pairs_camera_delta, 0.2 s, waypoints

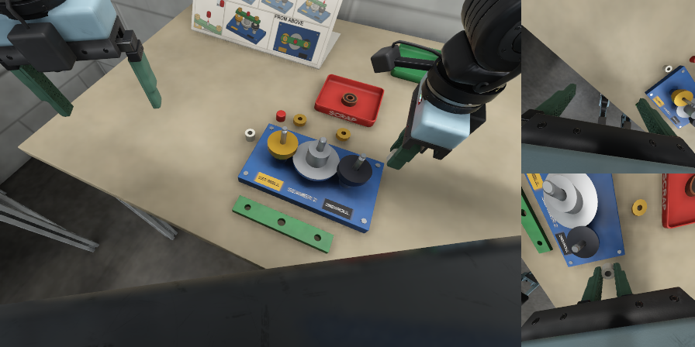R 221 -31 378, 1 50 86, 42 -79 45, 21. L -205 -98 318, 0 50 86, 99 -11 6, 110. Camera 411, 0 -50 -86

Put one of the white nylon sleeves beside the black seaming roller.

R: position x=-39 y=-15 z=-33 rotation rx=-0.2 ry=+0.0 rz=+0.0 grip=-11 | L: position x=+0 y=+0 z=+0
